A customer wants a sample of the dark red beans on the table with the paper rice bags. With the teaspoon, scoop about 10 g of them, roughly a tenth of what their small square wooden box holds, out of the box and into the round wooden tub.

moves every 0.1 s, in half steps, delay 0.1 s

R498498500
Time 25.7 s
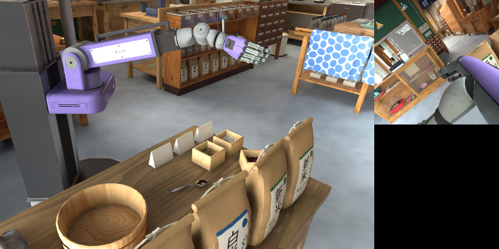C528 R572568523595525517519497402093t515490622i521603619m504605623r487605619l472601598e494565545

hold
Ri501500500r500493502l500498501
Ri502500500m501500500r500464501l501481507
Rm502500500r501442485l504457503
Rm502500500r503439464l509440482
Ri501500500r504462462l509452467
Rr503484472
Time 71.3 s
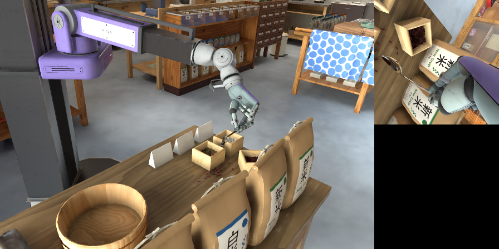C528 R545611447474555421590543500000t514541622i522553621m506553622r492529564l483531556e513566496

R477496485515528473500
R477496485515528473500
R479496485515528473500
R481496485517528475500
R481496487517528475500
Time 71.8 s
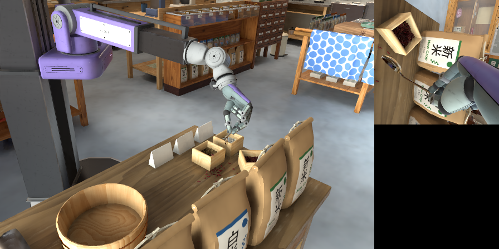C528 R540611444471569434596525484000t514541622i522553621m506553622r492529564l483531556e507564491

R483494487515528475500
R481494485515530473500
R481494485515530473500
R481496487517528473500
R483496487515528475500
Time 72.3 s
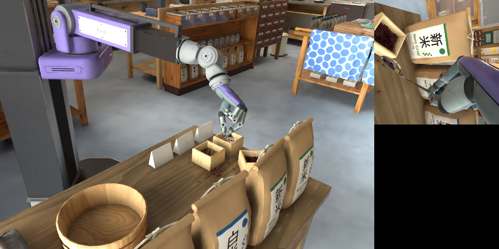C528 R536610441475585453592506461000t514541622i522553621m506553622r492529564l483531556e502563486

R481496487515528475500
R481496487515530475500
R479498487517528473500
R479498485517530473500
R481498485515528473500
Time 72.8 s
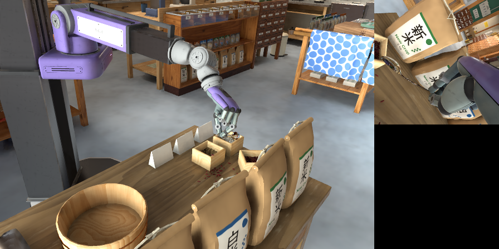C528 R532610438485594470580494440000t514541622i522553621m506553622r492529564l483531556e496562482

R481496485515528475500
R481498483515528475500
R481498483515530475500
R481498483515530473500
R481498483515530473500
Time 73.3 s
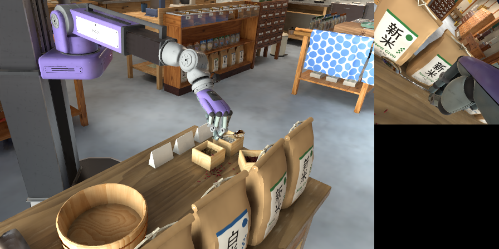C528 R528610434500599484560487421000t514541622i522553621m506553622r492529564l483531556e490562478

R481498483515528473500
R481498481515528475500
R481498483515528475500
R483500483515530475500
R481500483515530473500
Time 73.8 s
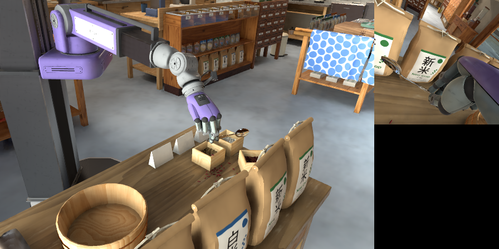C528 R525610430520598495537488408000t514541622i522553621m506553622r492529564l483531556e483563475

R481500483515528473500
R481500483515528475500
R481500483515530475500
R481500483515530475500
R479500483515528473500
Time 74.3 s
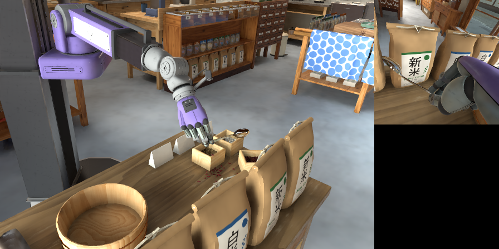C528 R521610426540592499510495401000t514541622i522553621m506553622r492529564l483531556e478565472

R479500483513526475500
R485498489509518483500
R494498496
hold
hold
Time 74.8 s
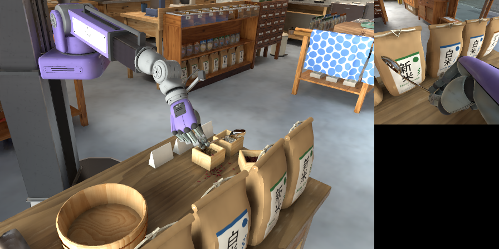C528 R518610423553585500495502400000t514541622i522553621m506553622r492529564l483531556e473566470

hold
hold
R500498502
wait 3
R490500493505510490500
R481500485511522479500
R473502479515528473500t501518492i500494498m500491495
R471502480515530473500
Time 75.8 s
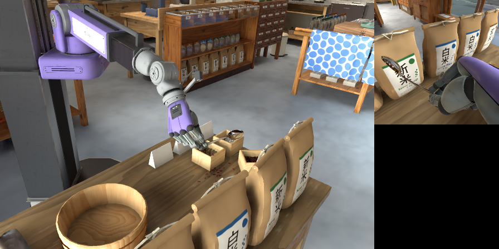C528 R517611422558582499489506401000t514541622i522553621m506553622r492529564l483531556e472567469

R471502480515530473500
R473500479515528473500
R473502479513528473500
R473502479513528473500
R473502479515530473500
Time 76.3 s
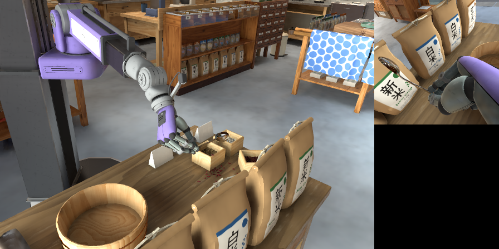C528 R510611416575566491467525409000t514541622i524552620m508553622r492529564l483531556e465570467

R471500480515530473500
R473502479515528473500
R473502481513528473500
R471504482513528473500
R469504482515528473500
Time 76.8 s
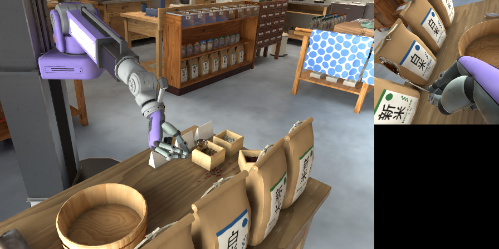C528 R504611410585549478455544423000t514541622i524552620m508553622r492529564l483531556e459572465

R469506482515528473500
R467510482515528473500t502518492i498495499m497490495
R465514484513528473500
R463514484512526471500
R461516484512528471500i499494498m501492496
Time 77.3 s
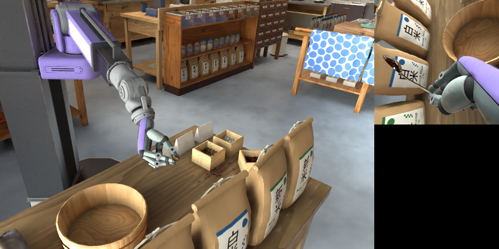C528 R497613406587534465451562438000t514541622i523553621m505552622r492529564l483531556e454576464

R461516482512528471500
R463518484513528473500
R463516484512528471500
R461516484512528471500
R461516484512526471500
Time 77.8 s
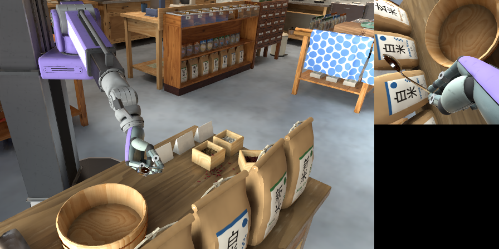C528 R488616401583517447456579457000t515541622i524553621m507552622r492529564l483531556e447582463

R463516484512526471500
R463516484514526471500
R463516484514528471500
R465516486514526471500
R467514486516524471500
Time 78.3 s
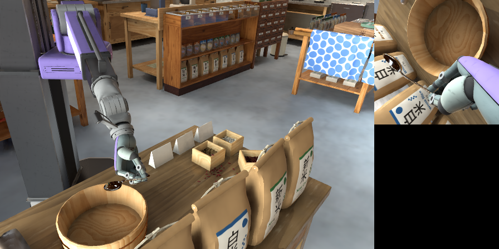C528 R477620396570504429472593477000t515541622i524553621m507552622r492529564l483531556e442586462

R471512488518520471500
R479506491522514471500
R488502497526508471500
R494498498528502470500
R498498500528500470500
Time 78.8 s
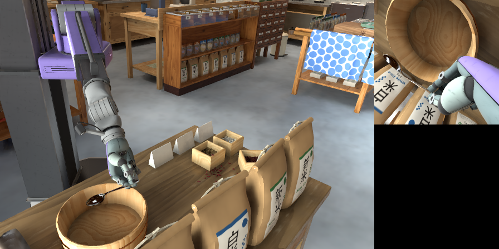C528 R471623393561502421494600498000t515541622i524553621m507552622r492529564l483531556e436587458

R496496500528500470500
R492496500528500468500
R488494499528500468500
R486492497526498469500
R484492497528498470500
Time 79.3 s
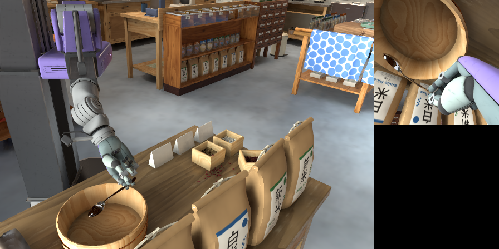C528 R470622393562505421520596522000t515541622i524553621m507552622r492529564l483531556e429585452

R484492497528498470500
R484490497528500470500
R482488495528500468500
R478488495526500471500
R474486493526500471500
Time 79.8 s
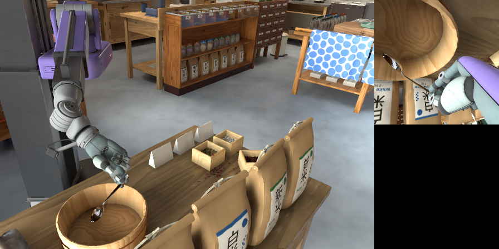C528 R466620392563508423543579543000t515541622i524553621m507552622r492529564l483531556e420585444

R472484496528500468500
R472484494528500468500
R472484494528498468500
R472486494528498470500
R470488494526500471500
